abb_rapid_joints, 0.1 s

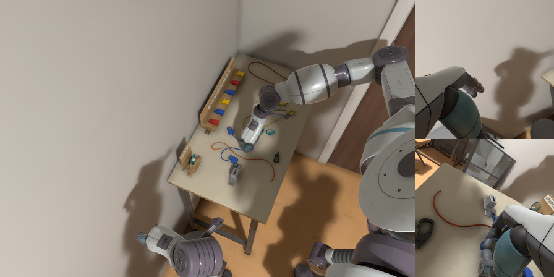R joints 43 71 -47 108 96 -48 -57, 529 -338 781, 2 0 -100, 28 96 0, 0, tips 24 48 134, 28 65 135, 9 54 83. L joints 64 56 -26 140 54 -105 54, 551 241 1130, 0 0 -100, -100 0 0, 119, tips 21 14 152, 30 -130 154, 6 -130 154. Torso joints 494. Base. Camera 314 372 2130, 26 -43 -87, -90 -44 -5
T_ROB_R: MoveAbsJ [42.6,71.1,-47.2,108.2,95.9,-47.5,-57.1], vmax, fine, tool0;
T_ROB_R: g_MoveTo 0.0;
T_ROB_R: Set_thumb [24.1,48.5,133.9];
T_ROB_R: Set_index [28.0,65.5,135.2];
T_ROB_R: Set_middle [8.6,54.1,82.8];
T_ROB_L: MoveAbsJ [63.8,55.6,-25.8,139.5,53.9,-104.6,54.5], vmax, fine, tool0;
T_ROB_L: g_MoveTo 119.0;
T_ROB_L: Set_thumb [21.4,13.5,151.9];
T_ROB_L: Set_index [30.0,-129.6,153.6];
T_ROB_L: Set_middle [5.8,-130.1,154.5];
Set_torso [493.5];
Set_base [0.0,0.0,0.0];

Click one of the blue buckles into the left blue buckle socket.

T_ROB_R: MoveAbsJ [42.7,71.3,-47.1,108.4,96.1,-47.7,-57.1], vmax, fine, tool0;
T_ROB_R: g_MoveTo 16.3;
T_ROB_R: Set_thumb [24.1,29.9,133.8];
T_ROB_R: Set_index [24.9,85.8,135.2];
T_ROB_R: Set_middle [8.6,54.0,90.0];
Set_base [-0.1,-0.2,0.0];
